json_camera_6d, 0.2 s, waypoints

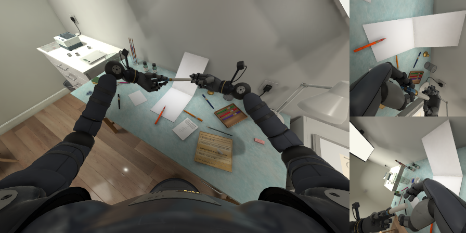R 90 -182 576, -100 1 0, -1 -60 80, 39, tips 15 21 124, 24 74 126, 6 74 125, -10 41 66, -21 39 60. L -48 -182 580, 100 -3 3, 2 -22 -97, 5, tips 15 -33 124, 24 -53 126, 6 -54 125, -10 -40 61, -20 -36 57. Base. Head 0 55. Camera 699, 0 -57 -82
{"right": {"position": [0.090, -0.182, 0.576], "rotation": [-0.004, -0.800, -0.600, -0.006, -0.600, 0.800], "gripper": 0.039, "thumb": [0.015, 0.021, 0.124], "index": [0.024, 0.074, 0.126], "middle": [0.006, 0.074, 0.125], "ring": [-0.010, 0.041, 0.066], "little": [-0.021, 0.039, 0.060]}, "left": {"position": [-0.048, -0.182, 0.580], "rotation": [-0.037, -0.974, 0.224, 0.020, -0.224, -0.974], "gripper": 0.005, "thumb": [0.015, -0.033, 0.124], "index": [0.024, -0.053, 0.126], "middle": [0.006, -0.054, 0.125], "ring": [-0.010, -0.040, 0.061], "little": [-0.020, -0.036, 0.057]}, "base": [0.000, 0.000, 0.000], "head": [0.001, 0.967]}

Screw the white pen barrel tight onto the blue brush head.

{"right": {"position": [0.072, -0.182, 0.577], "rotation": [-0.002, -0.562, -0.827, 0.002, -0.827, 0.562], "gripper": 0.029, "thumb": [0.015, 0.024, 0.124], "index": [0.024, 0.068, 0.126], "middle": [0.006, 0.069, 0.125], "ring": [-0.011, 0.041, 0.066], "little": [-0.021, 0.039, 0.059]}, "left": {"position": [-0.048, -0.182, 0.579], "rotation": [-0.037, -0.783, 0.621, 0.020, -0.622, -0.783], "gripper": 0.000, "thumb": [0.016, -0.048, 0.119], "index": [0.022, -0.045, 0.122], "middle": [0.005, -0.046, 0.121], "ring": [-0.010, -0.040, 0.061], "little": [-0.019, -0.036, 0.057]}, "base": [0.000, 0.000, 0.000], "head": [0.001, 0.967]}
